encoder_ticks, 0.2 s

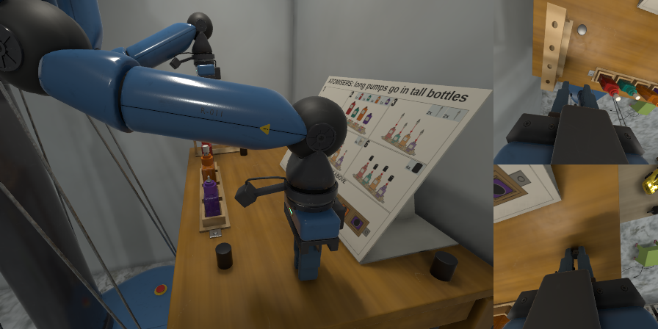R joints 13 9 69 0 -78 -7, 467 -303 14, 0 0 -100, -10 -100 0, 12. L joints 4 -11 123 0 -112 0, 355 237 192, 0 0 -100, 8 -100 0, 27. Torso joints 783. Base. Camera 341 -562 315, 14 91 -40, 98 -18 -5
2193,2150,2833,2049,1163,1965,12,2099,1922,3451,2049,772,2048,27,783,0,0,2048

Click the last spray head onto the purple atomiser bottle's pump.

2191,2140,2869,2049,1137,1967,0,2099,1922,3451,2049,773,2047,27,783,0,0,2048
